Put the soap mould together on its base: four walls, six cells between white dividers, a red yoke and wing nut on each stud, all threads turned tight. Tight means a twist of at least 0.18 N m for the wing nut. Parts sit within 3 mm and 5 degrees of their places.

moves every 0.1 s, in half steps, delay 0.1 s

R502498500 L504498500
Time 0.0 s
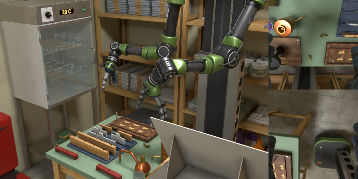C521 R458669722490599497545507589126t500425646i512574647m488574647e548609700 L516651576495600500424497565126t500575645i512426647m488426647e608596608

B504499497
B515498488
B528496477
B538495469
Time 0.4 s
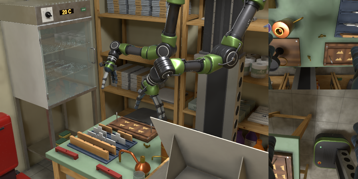C521 R457669724490599497547508588126t500425646i512574647m488574647e546609699 L512650576495600499426497567126t500575645i512426647m488426647e605596606

B543494465
B542493466
B536494471
B525496479
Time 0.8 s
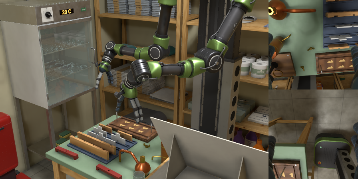C521 R448670725491600499556506583126t500425646i512574647m488574647e536609693 L488651572496600501433497574126t500575645i512426647m488426647e585596595

B511499490
hold
R512494503
hold
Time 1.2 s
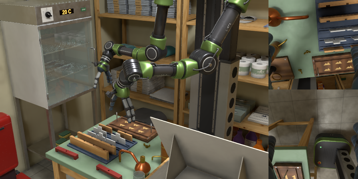C521 R447669727490599498558507581126t500425646i512574647m488574647e533609691 L483650573495600500435497576126t500575645i512426647m488426647e578596591

hold
hold
hold
hold
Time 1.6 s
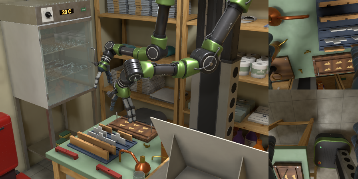C521 R447670726490600499558507581126t500425646i512574647m488574647e532609691 L483651573496600500435497576126t500575645i512426647m488426647e578596591

hold
L508496503
hold
hold
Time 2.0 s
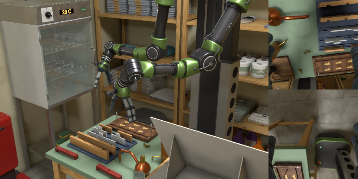C521 R447669727490599498558507581126t500425646i512574647m488574647e533609691 L483650573495600500435497576126t500575645i512426647m488426647e578596591

hold
R496500500504496502500t500507500i500493500m500493500 L564494498500490502500
R492500499508490505500t500512500i500488500m500488500 L631486498498482504500
R492500499510488505500t500511500i500489500m500489500 L683482499497474506500
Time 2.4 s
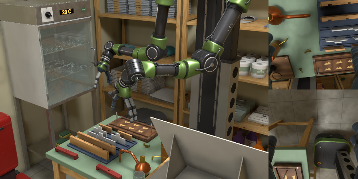C521 R446670726490599499557506582123t500429646i512569647m488569647e532609691 L487650573495600500433497574126t500575645i512426647m488426647e580597591

R488500497511484507500t500511499i500490499m500490499 L687472496497474508500
R465504493525466514500t500511500i500489500m500489500 L634448468493476513500
R437510484540444524500t500511500i500489500m500489500 L568420434488480519500
R416510474552428529500t500512500i500488500m500488500 L523396408484482523500
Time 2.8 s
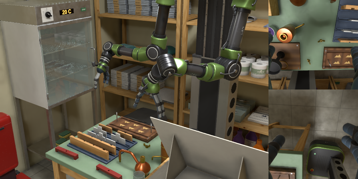C521 R443670726483598508545500590094t500444646i512555647m488555647e532609691 L515644570488599496423494564126t500575645i512426647m488426647e607608600

R407506461555420531500t500511500i500489500m500489500 L510384396482482524500
R408498449557416533500t500511500i500489500m500489500 L516376397479482526500
R413490440557414533500t500511500i500488500m500488500 L525372400477482528500
R420484428555412531500t500512500i500488500m500488500 L539368405477482528500
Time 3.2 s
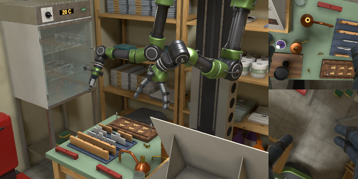C521 R426671720458587525502473596068t500457646i512542647m488542647e529608690 L516624552475595484418488556126t500575645i512426647m488426647e609608599

R427482419553410531500t500503500i500498500m500498500 L546368412477482526500
R433480405552408529500t500513497i500490498m500490498 L552368417475482526500
R437482396552408529500t500503499i500498499m500498499 L556368421475482526500
R447482384552408527500t500513497i500490498m500490498 L561368425474482524500
